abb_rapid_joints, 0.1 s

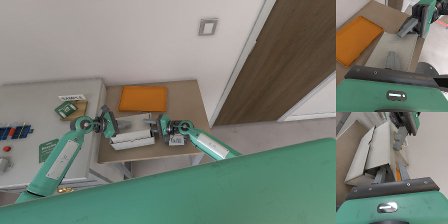R joints 6 21 -39 92 -89 27 -145, 512 18 131, 43 87 -25, 42 5 90, 37. L joints 10 29 -28 99 -110 58 -59, 524 103 149, 22 -75 -62, -97 -24 -6, 0. Torso joints 880. Base. Head -11 57. Camera 122 -13 837, 53 -11 -84, -20 -98 0
T_ROB_R: MoveAbsJ [6.1,20.7,-39.5,91.6,-88.6,26.7,-145.3], vmax, fine, tool0;
T_ROB_R: g_MoveTo 37.4;
T_ROB_L: MoveAbsJ [9.8,28.5,-28.5,99.2,-110.3,58.3,-58.8], vmax, fine, tool0;
T_ROB_L: g_MoveTo 0.0;
Set_torso [880.2];
Set_base [0.0,0.0,0.0];
Set_head [-11.5,57.4];

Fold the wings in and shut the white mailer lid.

T_ROB_R: MoveAbsJ [5.7,21.4,-39.0,92.0,-87.9,27.0,-145.9], vmax, fine, tool0;
T_ROB_R: g_MoveTo 37.3;
T_ROB_L: MoveAbsJ [9.7,28.4,-28.5,99.2,-110.5,58.3,-58.8], vmax, fine, tool0;
T_ROB_L: g_MoveTo 0.1;
Set_base [0.1,0.0,0.0];
Set_head [-11.4,57.3];
